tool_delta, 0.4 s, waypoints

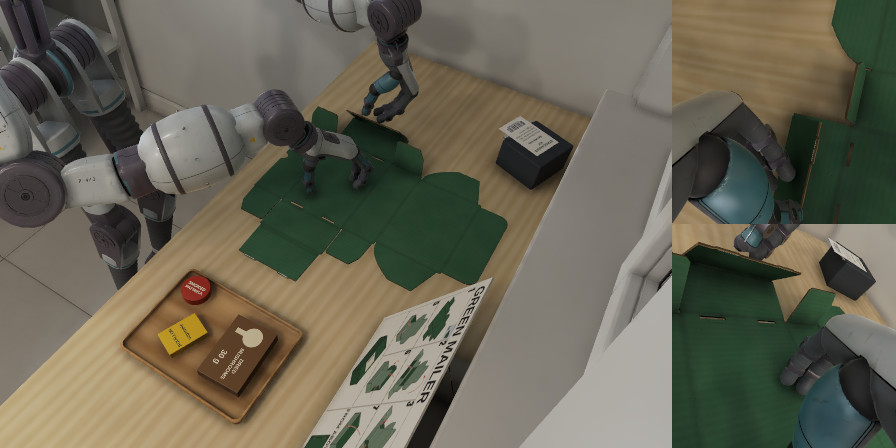R 18 906 853, 2 100 -3, 96 -1 28, 82, tips 20 5 153, 29 107 154, 6 108 154. L 112 840 1018, -53 85 -5, -81 -53 -25, 21, tips 22 -38 153, 30 -79 155, 6 -79 155. Base. Camera 928, 2 78 63, 100 -2 0

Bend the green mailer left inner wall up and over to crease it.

R500496524500500500497t501504500i501501501m500500501 L524489549499500500499t500500500i500501500m500500500 B500500500
